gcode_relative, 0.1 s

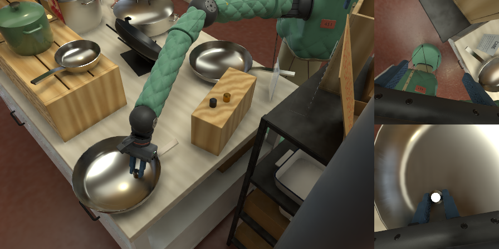R 934 -885 32, 38 -17 -91, -41 -91 0, 25. L 437 -86 385, 0 0 -100, 0 -100 0, 110. Camera 1481 -691 950, -64 -2 -77, -2 100 -1

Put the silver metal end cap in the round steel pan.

T1 G91 G1 X-0.4 Y0.1 Z-0.4 A0.0 B0.0 C0.0 S59.7
T2 G91 G1 X-0.4 Y0.2 Z0.2
